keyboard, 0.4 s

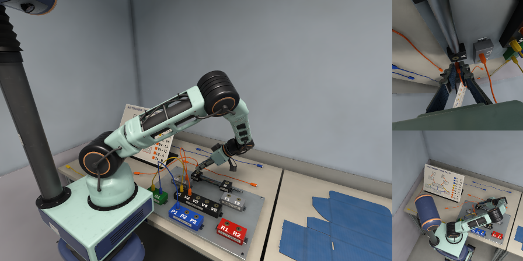R 34 535 793, -62 70 34, -49 0 -87, 14. Base. Camera 617, 1 39 92, 100 -2 0

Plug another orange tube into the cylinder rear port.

> f11 x7
